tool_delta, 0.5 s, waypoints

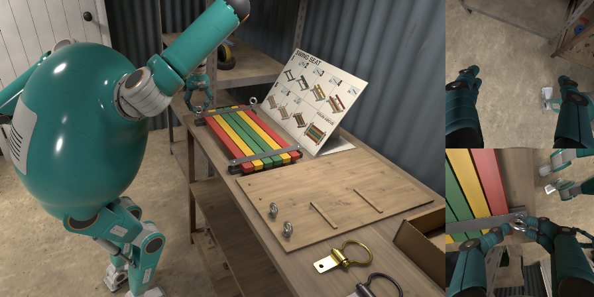R -81 547 1113, 0 100 0, -95 0 -30, 22, tips 0 -23 144, 12 17 144, -12 16 145. L -522 858 1259, 38 86 34, 66 0 -75, 126, tips 0 75 145, 12 -74 147, -12 -74 147. Base. Camera 1441, 2 55 83, 100 -3 0

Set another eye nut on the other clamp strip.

R499500500500500501520t500493501i500513502m500513502 L500500500 B500500500
